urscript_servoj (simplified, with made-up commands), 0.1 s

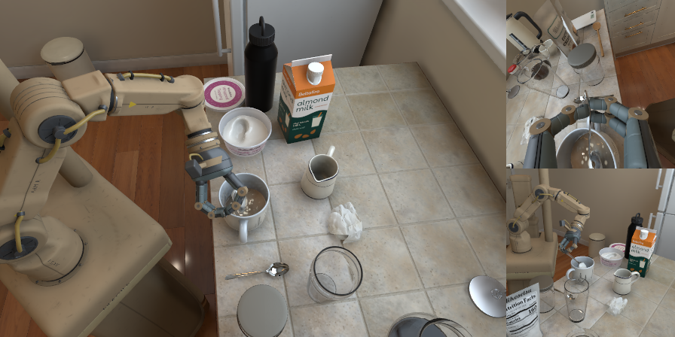R joints -75 34 86 -84 101 -155, 310 250 158, 71 -41 -58, -65 -69 -32, 0, tips 0 -7 108, 10 4 109, -10 4 109. Torso joints 458. Camera 488 89 680, -33 44 -84, 79 61 1
servoj([-1.3101, 0.5993, 1.5011, -1.4601, 1.7570, -2.7120])
rq_move(255)
set_thumb([0.000, -0.007, 0.108])
set_index([0.010, 0.004, 0.109])
set_middle([-0.010, 0.004, 0.109])
set_torso([0.458])

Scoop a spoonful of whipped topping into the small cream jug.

servoj([-1.3038, 0.4459, 1.6343, -1.5151, 1.6523, -2.6746])
set_thumb([0.000, 0.009, 0.093])
set_index([0.010, -0.007, 0.103])
set_middle([-0.010, -0.010, 0.098])
